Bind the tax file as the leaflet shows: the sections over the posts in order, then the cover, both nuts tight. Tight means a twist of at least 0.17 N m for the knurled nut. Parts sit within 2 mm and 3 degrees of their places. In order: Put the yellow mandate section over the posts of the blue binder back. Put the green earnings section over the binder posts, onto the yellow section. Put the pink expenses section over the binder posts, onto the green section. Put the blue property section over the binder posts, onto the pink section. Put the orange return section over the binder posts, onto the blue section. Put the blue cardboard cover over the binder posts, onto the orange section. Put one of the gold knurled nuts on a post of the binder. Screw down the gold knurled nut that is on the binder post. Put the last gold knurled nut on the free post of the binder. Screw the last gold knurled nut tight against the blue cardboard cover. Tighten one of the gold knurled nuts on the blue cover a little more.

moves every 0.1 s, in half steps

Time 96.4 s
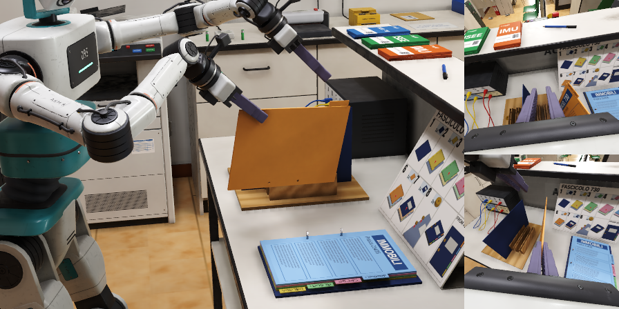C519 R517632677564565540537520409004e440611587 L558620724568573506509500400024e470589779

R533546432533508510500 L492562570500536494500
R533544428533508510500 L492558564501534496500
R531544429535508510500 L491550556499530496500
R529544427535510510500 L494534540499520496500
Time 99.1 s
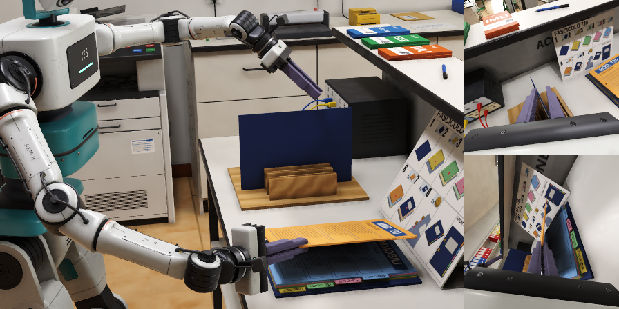C519 R533678607574514566502597477004e416645586 L555635741571569484478500402024e455599805

L505500503500496500500
R500500500 L509500503500492500500
R500504500502502499500 L518500504500484500500
R500506500504502499500 L526500508500474500500
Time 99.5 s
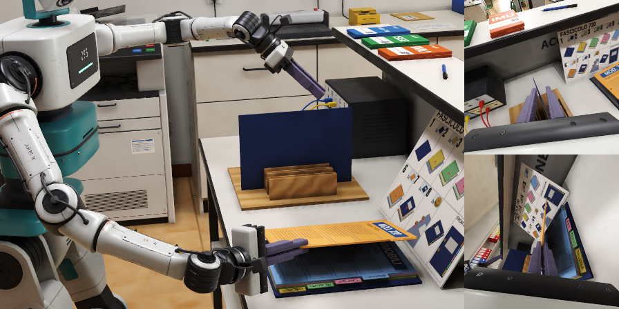C519 R533679607574514565502597477004e416645586 L558635742572569491487500401024e457599802

R499508498 L533502510500468500500
R499508498 L537506511500468500500
R499508498 L537516511500474500500
R500508500 L535526510502480499500
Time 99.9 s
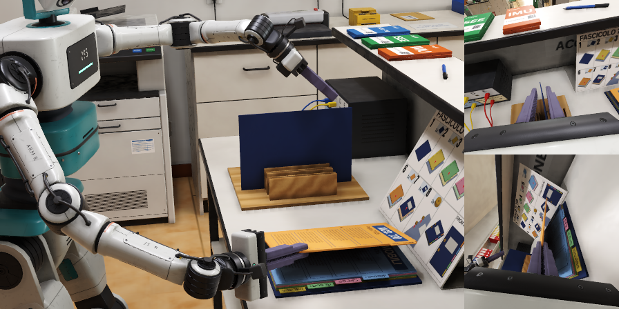C519 R533681606575513565502597478004e417646587 L566638744572569506509500400024e464599793

R500508500 L532540508
R498506501 L531548505499496498500e510510480
R498502501 L529548505e506512485
R500502500 L526540502e505520484
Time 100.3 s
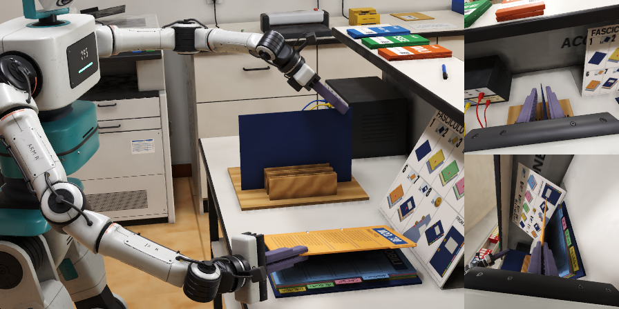C519 R533683606575513565502597478004e418646588 L573648745572569509513500401024e466602788

L518532503e506518485
L511518501e505508490
L504508501
hold
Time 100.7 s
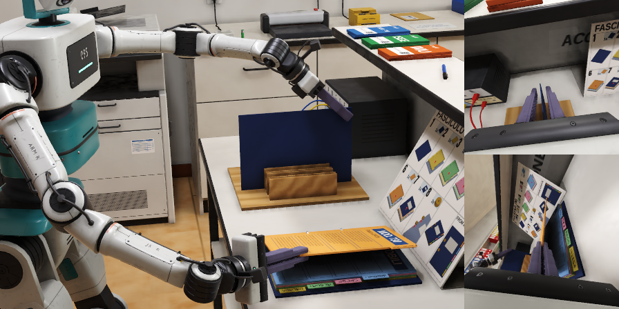C519 R533683606575513565502597478004e418645589 L575652745572569509512500401024e467605785

hold
L500500500500500500476
hold
hold
hold
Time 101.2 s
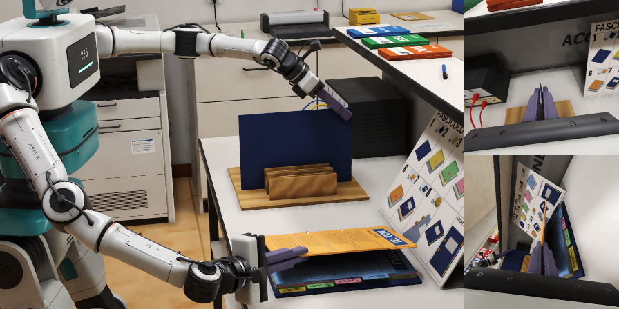C519 R533683606574513565502597478004e418645589 L575652745572569509512500401002e467605785

hold
hold
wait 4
R498498501501500497540 L498490501
R498498501501500497540 L498478501
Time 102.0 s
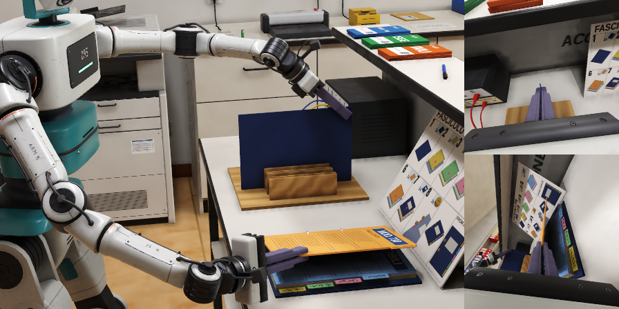C519 R533683606575513565503597477004e418645589 L575651745572569509512500401002e467605786

R498498501502500499540 L498454501
R500498500502500499540 L496434499501500502500
R499500498502500499540 L491416497
R499498496502500499526 L489408491
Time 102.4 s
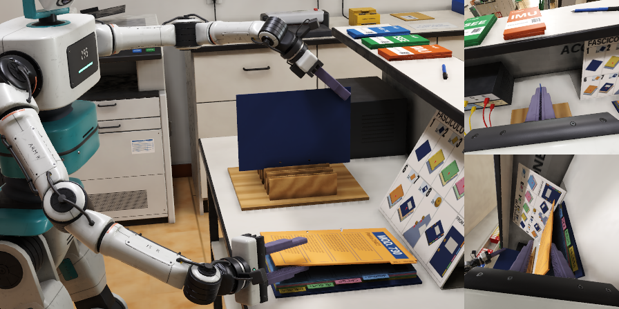C519 R533683606575512566503598479044e419645589 L574635745572569509512500401002e467599786

R498498486 L490422476496494499500
R498498473 L490446457491490499500
R496496457 L491478434489484499500
R495488447498502501500 L491500415487480500500
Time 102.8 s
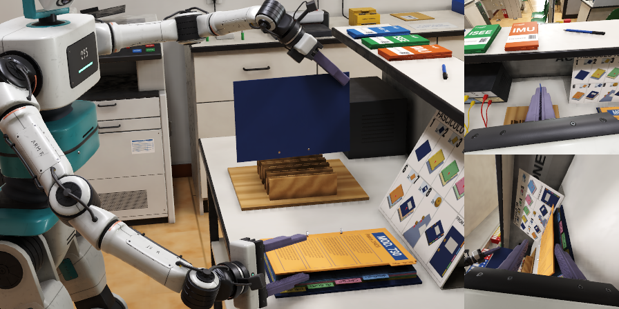C519 R532682599575512565503598479070e422643589 L572626734572569511522493403002e470594780

R490478457497502503500 L487516416493482504500
R484472471498504507500 L482522426499484509500
R479466486497506509460 L481520435503486509500
R473464501497508511460 L482520445506490511500
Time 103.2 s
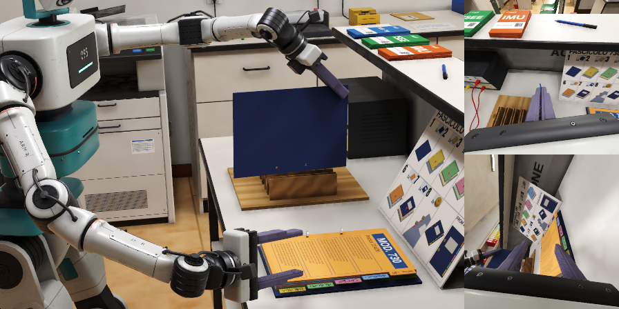C519 R529675594576518562496597476070e413641581 L568630717566573519533495406002e474593762

R468462513496508514460 L481518456506492511500
R465460520497508516500 L481516462506492511500
R456454525496510518467 L485512467506494511500
R447448532495514523500 L489510472505496509500
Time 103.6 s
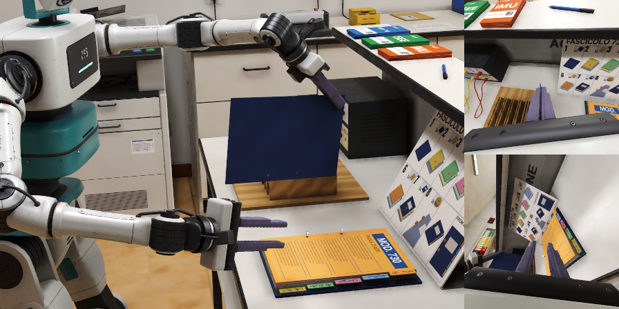C519 R520666598578531554480594474030e395634569 L565634709559577526539502408002e474592747

R443446538494514525500 L491506484504496505500
R444446540493512523500 L496502493
R448448540490508520500
R456450546486502515500 L500500500
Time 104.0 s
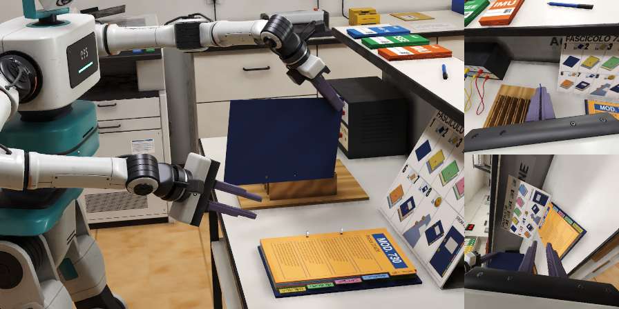C519 R508654606576548544463588469024e385610558 L564634708557577528540503408002e474592742

R467452553484496508500
R480456559477488499500
R489460563473482494500
R492462564472478490500
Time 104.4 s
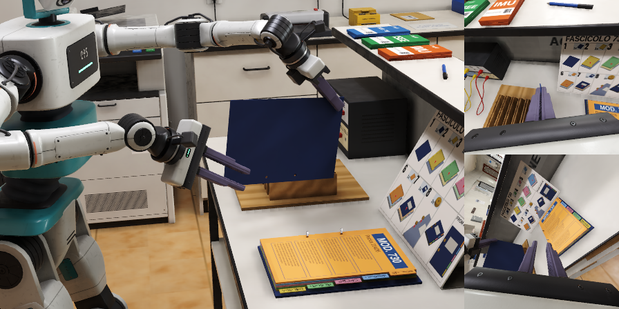C519 R503645619573555542469580449024e386606558 L564634708557577528540503408002e474592742

R492462564471478489500
R492462564471478489500
R492462566472478490500
R492462566472478490500
